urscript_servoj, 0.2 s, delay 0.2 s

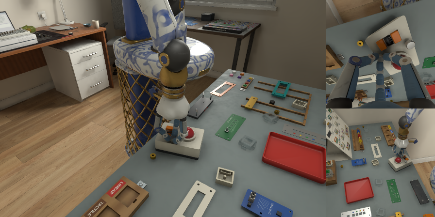R joints 68 48 34 119 -55 31 -54, 362 -247 68, -1 0 -100, 47 88 -1, 12, tips 0 -13 147, 11 8 146, -14 6 146. Torso joints 584. Base. Camera 709 -554 480, -65 52 -56, 63 78 -2
servoj([1.1850, 0.8374, 0.6010, 2.0775, -0.9673, 0.5478, -0.9417])
rq_move(233)
set_thumb([0.000, -0.013, 0.147])
set_index([0.011, 0.008, 0.146])
set_middle([-0.014, 0.006, 0.146])
set_torso([0.584])
set_base([0.000, 0.000, 0.0000])

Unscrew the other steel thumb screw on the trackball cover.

servoj([1.1974, 0.8447, 0.6209, 2.0818, -0.9948, 0.5567, -1.0389])
rq_move(255)
set_thumb([0.000, 0.000, 0.140])
set_index([-0.003, -0.004, 0.136])
set_middle([0.005, 0.000, 0.137])
set_base([0.000, 0.000, 0.0001])
